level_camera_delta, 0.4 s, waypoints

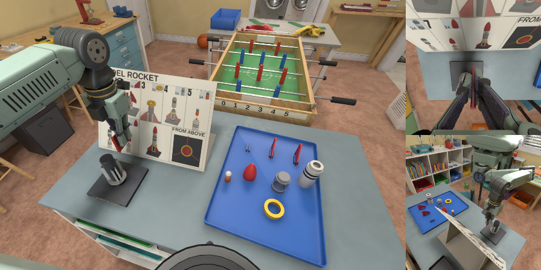R -229 381 373, 0 100 2, 96 1 -29, 3. Base. Head 3 45. Camera 550, 0 71 71, 100 0 0

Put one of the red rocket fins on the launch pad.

R471525503500499500497 E499500
